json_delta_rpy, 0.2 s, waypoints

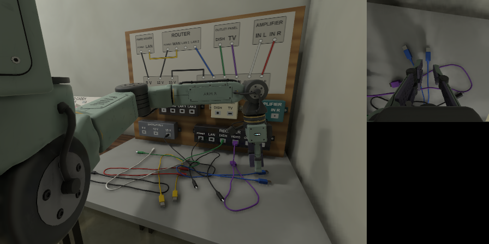R 709 -264 849, 2 -14 -99, -99 -12 0, 24. Base. Camera 154 -213 1130, 90 35 -25, 35 -94 -2

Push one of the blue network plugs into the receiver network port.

{"arm": {"position": {"x": -0.3, "y": -2.8, "z": -9.0}, "rotation": {"roll": 2.2, "pitch": 0.5, "yaw": 0.0}}}
